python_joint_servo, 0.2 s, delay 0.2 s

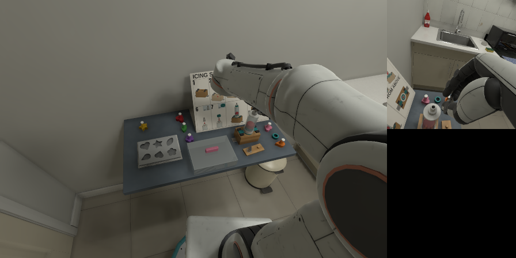R joints -11 -6 123 -79 79 112, 545 -99 242, 36 -17 -92, -4 -98 17, 9, tips 22 51 176, 33 80 177, 9 83 178, -14 58 85, -31 57 77. Torso joints 496. Base. Head 2 50. Camera 18 159 719, 65 2 -76, 3 -100 0
arm.servo_j([-0.197, -0.106, 2.147, -1.380, 1.386, 1.963])
arm.gripper.move(0.009)
arm.move_thumb(0.022, 0.051, 0.176)
arm.move_index(0.033, 0.080, 0.177)
arm.move_middle(0.009, 0.083, 0.178)
arm.move_ring(-0.014, 0.058, 0.085)
arm.move_little(-0.031, 0.057, 0.077)
torso.move(0.496)
base.move(0.000, 0.000, 0.000)
head.move(0.029, 0.864)

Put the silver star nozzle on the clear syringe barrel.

arm.servo_j([-0.198, -0.103, 2.140, -1.380, 1.383, 1.963])
arm.gripper.move(0.000)
arm.move_thumb(0.022, 0.054, 0.176)
arm.move_index(0.033, 0.081, 0.178)
arm.move_middle(0.009, 0.081, 0.177)
arm.move_ring(-0.015, 0.058, 0.085)
arm.move_little(-0.030, 0.057, 0.078)
